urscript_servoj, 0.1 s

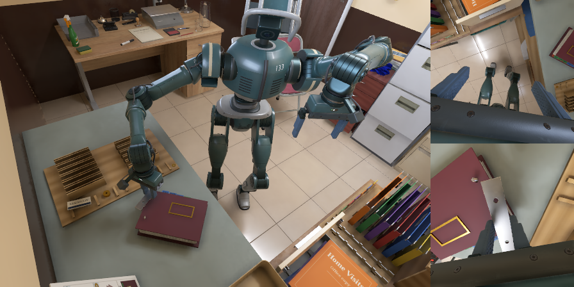R joints 57 61 -54 81 -105 90 43, 502 -428 98, 6 4 -100, -48 -88 -6, 27. L joints 132 15 -112 68 -49 98 -133, 492 86 420, 0 0 -100, 0 -100 0, 110. Torso joints 399. Base. Camera 986 -265 889, -68 8 -73, 4 100 8
servoj([0.9935, 1.0635, -0.9462, 1.4085, -1.8301, 1.5621, 0.7501]) # right
rq_move(192) # right
servoj([2.3119, 0.2644, -1.9611, 1.1798, -0.8591, 1.7107, -2.3185]) # left
rq_move(0) # left
set_torso([0.399])
set_base([0.000, 0.000, 0.0000])

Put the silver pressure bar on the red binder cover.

servoj([1.0881, 0.9153, -0.9822, 1.2758, -1.8815, 1.6186, 0.6104]) # right
rq_move(255) # right
servoj([2.3123, 0.2655, -1.9609, 1.1818, -0.8587, 1.7102, -2.3175]) # left
